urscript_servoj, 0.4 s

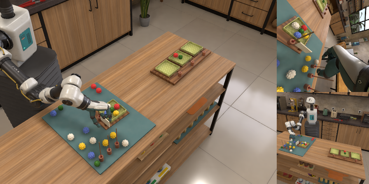R joints 57 11 81 29 -92 -60, 685 -267 140, 35 -22 -91, 54 84 0, 28, tips 15 17 124, 15 76 126, 6 44 74, -10 40 66, -22 39 59. Torso joints 256. Base. Camera 1106 -919 1095, -25 66 -71, 93 36 0
servoj([1.0030, 0.1873, 1.4112, 0.5143, -1.6107, -1.0387])
rq_move(181)
set_thumb([0.015, 0.017, 0.124])
set_index([0.015, 0.076, 0.126])
set_middle([0.006, 0.044, 0.074])
set_ring([-0.010, 0.040, 0.066])
set_little([-0.022, 0.039, 0.059])
set_torso([0.256])
set_base([0.000, 0.000, 0.0000])

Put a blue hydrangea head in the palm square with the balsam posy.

servoj([0.9433, 0.3656, 1.3928, 0.6331, -1.5318, -1.0279])
rq_move(180)
set_index([0.015, 0.077, 0.126])
set_little([-0.021, 0.039, 0.059])
set_base([0.000, 0.000, 0.0001])
